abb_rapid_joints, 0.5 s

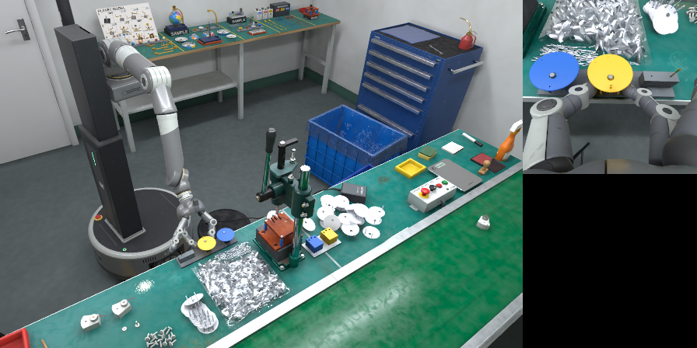R joints 92 83 -8 75 12 -38 107, -68 -788 772, -16 -80 -58, -98 18 2, 41, tips 0 -33 176, 30 125 157, 0 31 178, -30 125 157. Torso joints 887. Base. Camera -636 -1694 1937, 55 57 -62, 73 -68 3
MoveAbsJ [92.5,83.2,-8.3,75.3,12.4,-37.6,107.1], vmax, fine, tool0;
g_MoveTo 40.7;
Set_thumb [0.0,-33.3,175.6];
Set_index [30.3,124.6,156.7];
Set_middle [0.0,30.7,177.8];
Set_ring [-30.3,124.6,156.7];
Set_torso [887.1];
Set_base [0.0,0.0,0.0];

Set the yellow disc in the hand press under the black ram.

g_MoveTo 16.0;
Set_thumb [0.0,-25.6,175.6];
Set_index [30.3,124.7,156.6];
Set_middle [0.0,23.2,177.8];
Set_ring [-30.3,124.7,156.6];
Set_base [0.1,0.0,0.0];
